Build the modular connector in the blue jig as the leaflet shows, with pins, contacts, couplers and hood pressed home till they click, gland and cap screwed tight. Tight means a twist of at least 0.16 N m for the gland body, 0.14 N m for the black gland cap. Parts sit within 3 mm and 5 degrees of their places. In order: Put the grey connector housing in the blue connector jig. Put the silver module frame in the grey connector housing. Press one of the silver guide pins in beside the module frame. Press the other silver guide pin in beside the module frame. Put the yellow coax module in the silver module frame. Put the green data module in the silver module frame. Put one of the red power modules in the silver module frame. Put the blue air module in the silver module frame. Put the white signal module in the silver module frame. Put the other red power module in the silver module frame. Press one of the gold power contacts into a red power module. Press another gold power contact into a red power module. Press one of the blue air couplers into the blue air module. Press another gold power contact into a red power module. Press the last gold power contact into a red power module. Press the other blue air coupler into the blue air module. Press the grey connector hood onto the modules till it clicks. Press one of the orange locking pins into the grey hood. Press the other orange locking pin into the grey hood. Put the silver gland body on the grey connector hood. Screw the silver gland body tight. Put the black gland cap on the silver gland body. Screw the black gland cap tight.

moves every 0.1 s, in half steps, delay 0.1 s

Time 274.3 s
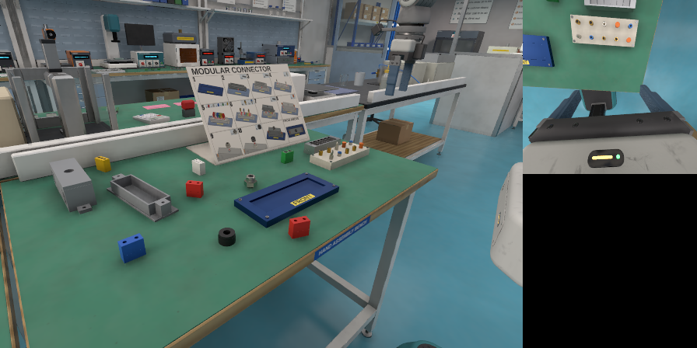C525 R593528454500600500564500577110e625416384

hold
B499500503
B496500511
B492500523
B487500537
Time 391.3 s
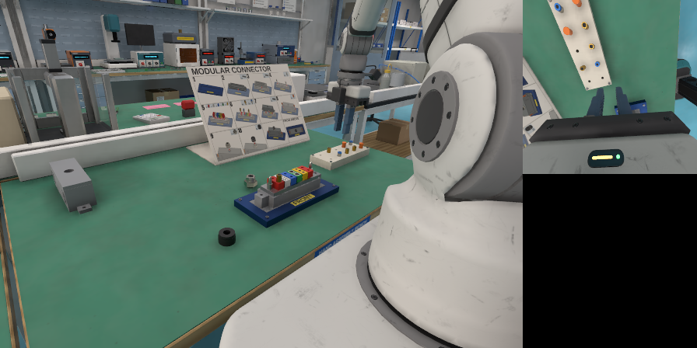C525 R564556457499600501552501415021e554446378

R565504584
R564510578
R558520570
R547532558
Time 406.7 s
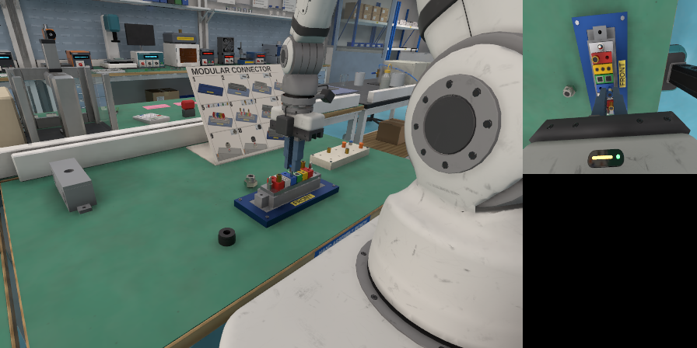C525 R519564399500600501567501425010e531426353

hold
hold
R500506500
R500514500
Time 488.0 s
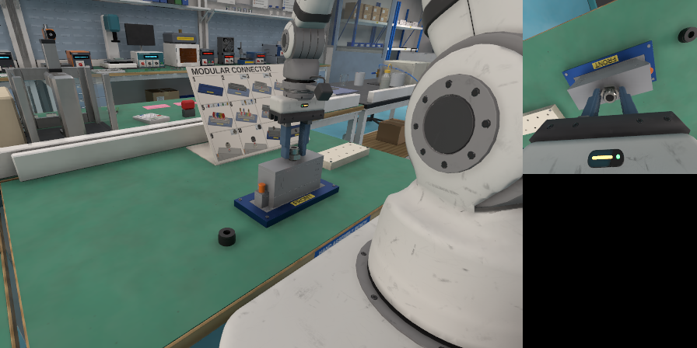C525 R519557403500600501412501453041e533423349

hold
R500498500502492500500
R500498500500454500500
R500500498500414500500
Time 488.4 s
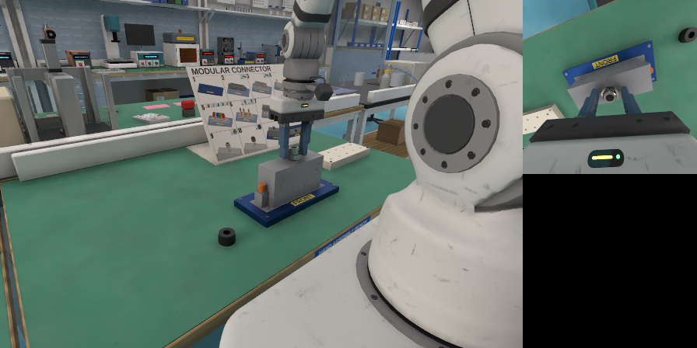C525 R519557403500600502414501448041e533423349

R502500500500392500500
R500500500500388498500
R500500500500388498500
R500500500500388498500
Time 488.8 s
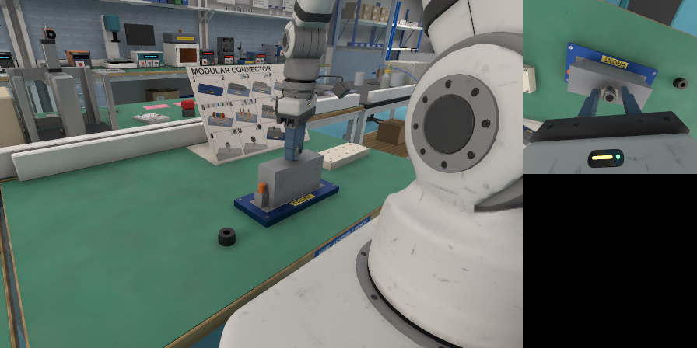C525 R519557403500600501473502404041e533423349

R502500500500388500500
R500498500500388500500
R500500500500388498500
R500500500500388498500
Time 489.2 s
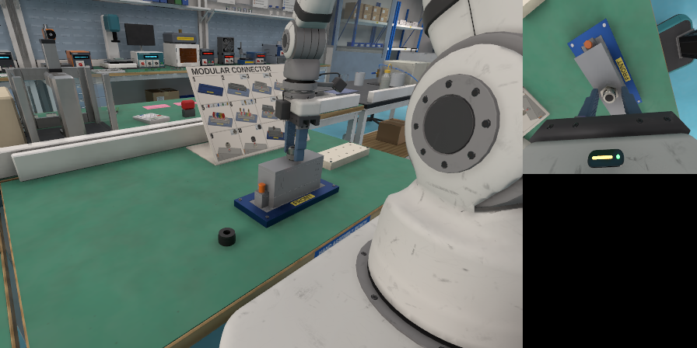C525 R519557403500600502551502414041e533423349

R500500500500388498500
R500500500500388498500
R500500500500388498500
R500500500498388498500
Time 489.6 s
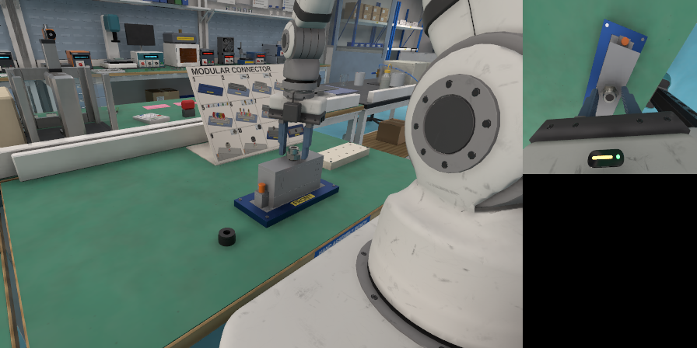C525 R519557403500600502597500477041e533423349

R500498500498388498500
R500500500500388500500
R500500500500388500500
R502500500500388498500
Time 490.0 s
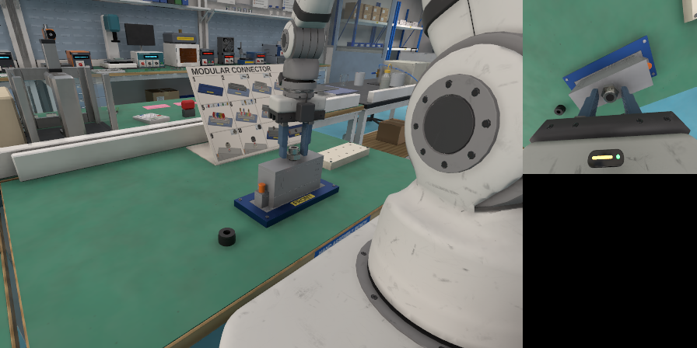C525 R519557403500600501578499562041e533423349

R500500500500386498500
R500500498500386500500
R500500500500388500500
R500498500500388498500
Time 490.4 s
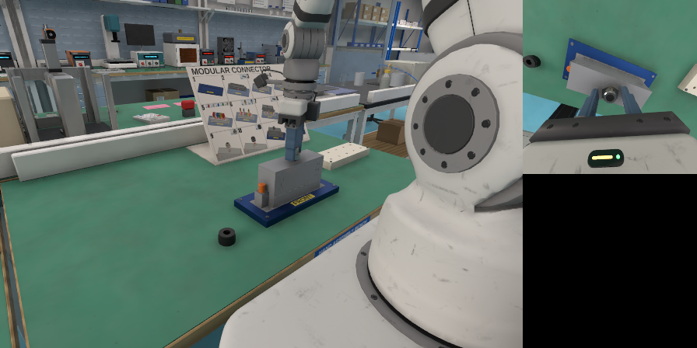C525 R519557403500600501519499598041e533423349

R500498500500388498500
R500500500500388498500
R502500500500388500500
R500500500500396500500
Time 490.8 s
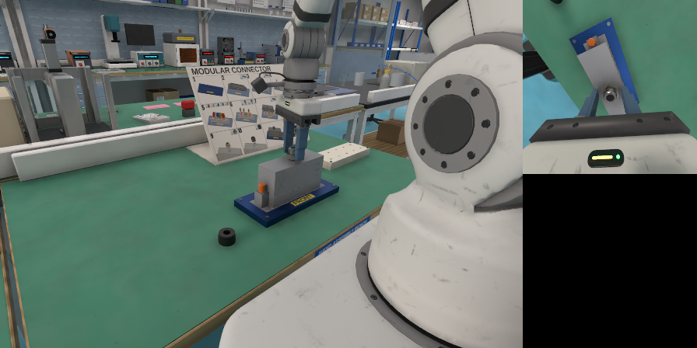C525 R519557403500600501442499582041e533423349

R500500500500432500500
hold
hold
R500498500500500500460
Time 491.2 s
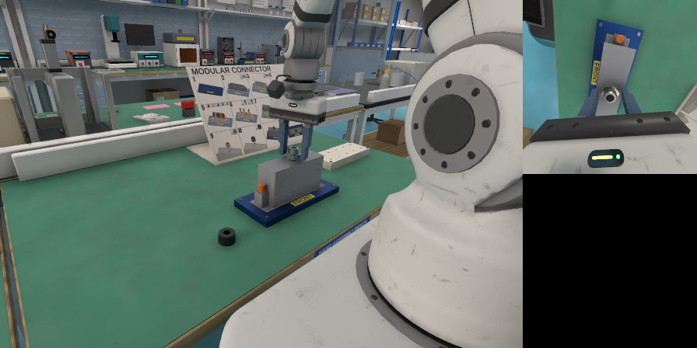C525 R519557403500600501415499553041e533423349

hold
R500500500
hold
hold
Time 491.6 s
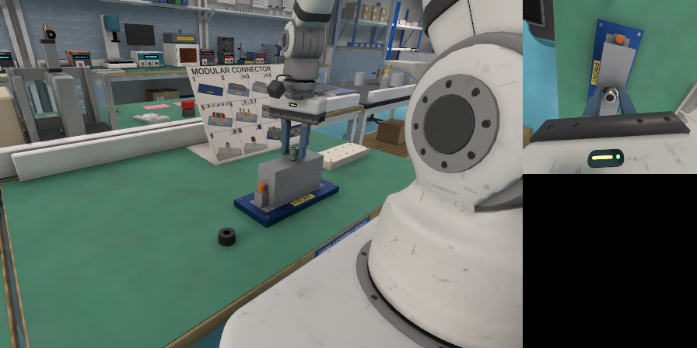C525 R519557403500600501415499552029e533423349

hold
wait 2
R500500500500546500500
R500500500500590500500
R500500500500610502500
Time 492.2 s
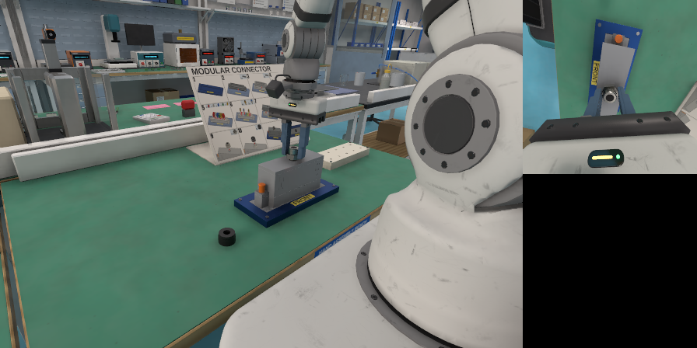C525 R519557403500600501428499569028e533423349

R500500500500612502500
R500500500500614502500
R500500500500614502500
R500500500502612502500
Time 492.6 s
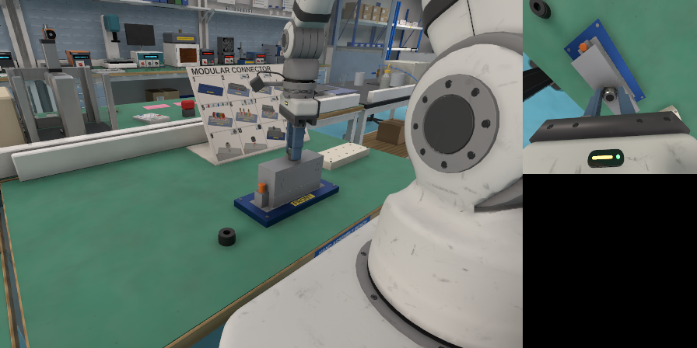C525 R519557403500600501499499600028e533423349

R500500500502612502500
R500500500502612502500
R500500500502612502500
R500500500502612502500
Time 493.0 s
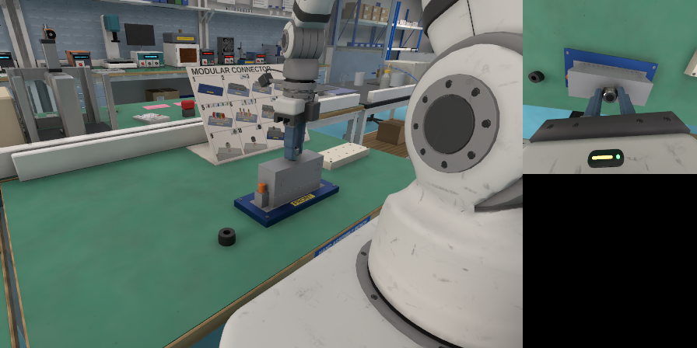C525 R519557403500600501571499570028e533423349

R500500498502614502500
R500500498502614502500
R500500498502612502500
R500500498500612502500
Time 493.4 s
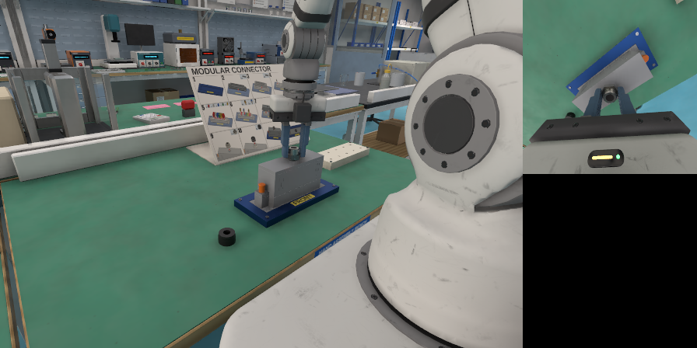C525 R519557403500600501600500496028e533423349

R500500498500612502500
R500500498500612502500
R500500498500612502500
R500500498502614502500
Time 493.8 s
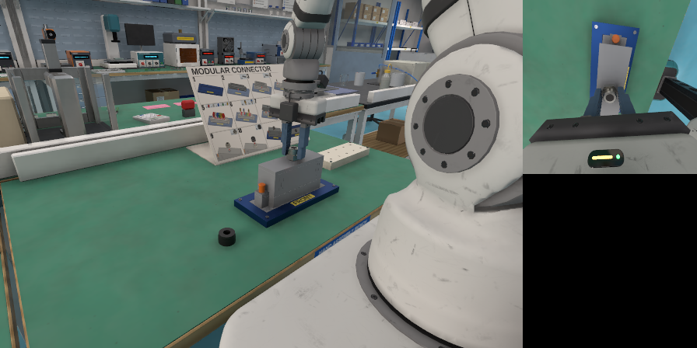C525 R519557403500600501567500426028e533423349

R500500500502614502500
R500500500502612502500
R500500500502612502500
R500500500502614502500
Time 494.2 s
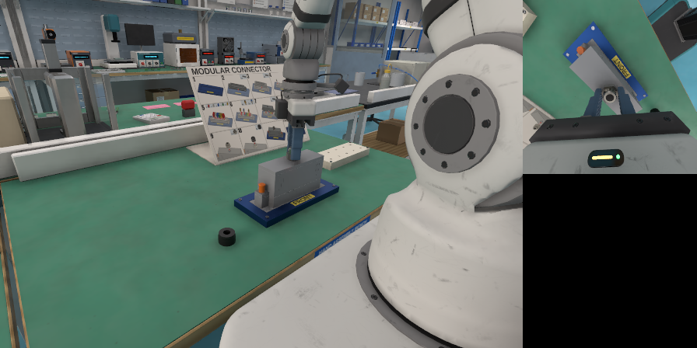C525 R519557403501600501493501400028e533424350

R500500500502614502500
R500500500502612502500
R500500500502604502500
R500500500502568502500
